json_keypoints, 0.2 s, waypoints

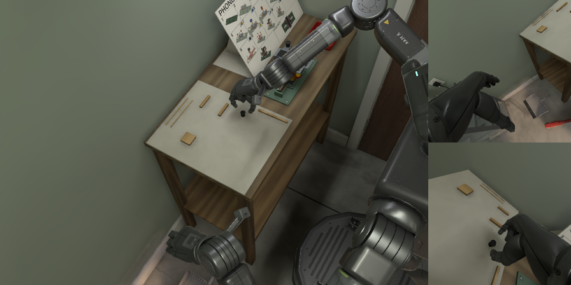R 591 -77 873, 2 5 -100, 99 11 2, 26, tips 15 18 124, 15 76 125, 6 43 74, -10 40 66, -21 39 59. L 396 429 987, 0 0 -100, -100 0 0, 96, tips 15 12 123, 21 -106 124, 4 -106 125, -13 -107 122, -28 -104 102. Base. Camera 114 592 1926, 38 -40 -84, -82 -57 -10
{"right": {"points": [588.5, -83.3, 993.1, 567.7, -79.5, 872.8, 613.5, -74.6, 873.9], "thumb": [15.2, 18.4, 124.1], "index": [15.3, 75.8, 125.3], "middle": [6.1, 43.3, 74.1], "ring": [-9.6, 40.0, 66.1], "little": [-21.3, 38.7, 59.4]}, "left": {"points": [396.1, 429.6, 1107.3, 337.8, 429.3, 987.4, 453.8, 429.3, 987.2], "thumb": [15.0, 12.0, 123.1], "index": [21.1, -105.6, 124.2], "middle": [4.0, -106.2, 125.3], "ring": [-12.6, -106.9, 121.5], "little": [-28.2, -104.4, 102.2]}, "base": [0.0, 0.0, 0.000]}

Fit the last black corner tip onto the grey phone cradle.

{"right": {"points": [583.6, -77.1, 990.0, 567.8, -77.5, 868.9, 613.8, -76.0, 871.6], "thumb": [15.3, 18.5, 124.1], "index": [15.2, 75.7, 125.3], "middle": [6.1, 43.3, 74.3], "ring": [-9.7, 40.7, 65.4], "little": [-22.0, 39.5, 58.4]}, "left": {"points": [395.8, 428.7, 1107.6, 337.7, 428.6, 987.7, 453.7, 428.6, 987.6]}, "base": [0.2, 0.3, 0.000]}
